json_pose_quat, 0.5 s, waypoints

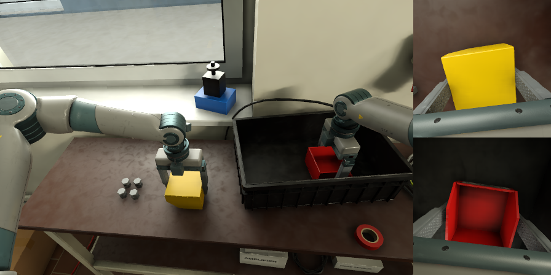R 658 -422 27, 0 0 -100, -99 -14 0, 128. L 551 33 31, 0 0 -100, 0 -100 0, 110. Camera 108 -147 684, 71 15 -68, 12 -99 -9
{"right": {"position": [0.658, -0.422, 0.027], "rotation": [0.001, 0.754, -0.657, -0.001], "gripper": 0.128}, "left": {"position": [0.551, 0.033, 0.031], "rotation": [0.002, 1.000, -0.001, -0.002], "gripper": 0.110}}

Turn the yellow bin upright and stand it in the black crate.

{"right": {"position": [0.655, -0.413, 0.177], "rotation": [-0.053, 0.768, -0.638, -0.022]}, "left": {"position": [0.554, 0.017, 0.148], "rotation": [0.110, 0.991, -0.040, 0.064], "gripper": 0.102}}
